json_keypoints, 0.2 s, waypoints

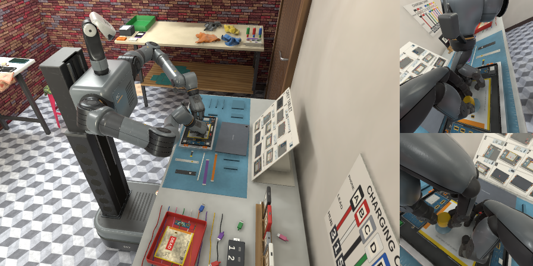R 430 133 24, -21 33 -92, 98 13 -17, 9, tips 17 28 108, 25 63 110, 6 44 75, -13 40 66. L 413 177 77, 1 -5 -100, -55 83 -5, 14, tips 17 -29 123, 25 -60 125, 6 -59 125, -14 -43 56. Base. Camera 608 -926 950, -12 75 -65, 99 14 -1
{"right": {"points": [455.0, 93.5, 134.9, 416.1, 131.2, 26.9, 444.0, 135.0, 22.0], "thumb": [16.7, 28.4, 108.0], "index": [25.4, 63.1, 109.7], "middle": [5.6, 43.9, 74.8], "ring": [-13.1, 40.1, 66.2]}, "left": {"points": [411.3, 183.2, 196.7, 403.5, 191.5, 76.0, 422.0, 163.5, 77.6], "thumb": [16.8, -29.2, 123.4], "index": [24.6, -59.6, 125.3], "middle": [5.6, -59.0, 124.9], "ring": [-13.6, -42.9, 55.9]}, "base": [0.0, 0.0, 0.000]}

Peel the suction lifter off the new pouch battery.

{"right": {"points": [456.6, 92.1, 139.5, 414.8, 127.9, 31.4, 448.8, 132.0, 25.2], "thumb": [16.9, 29.3, 107.1], "index": [26.0, 74.2, 113.8], "middle": [5.6, 44.3, 74.3], "ring": [-13.2, 40.3, 66.0]}, "left": {"points": [424.9, 190.1, 200.5, 420.6, 192.8, 80.2, 431.6, 176.1, 81.1], "thumb": [22.1, -62.7, 109.2], "index": [22.6, -36.6, 114.5], "middle": [5.6, -45.1, 117.9], "ring": [-13.6, -42.9, 55.8]}}
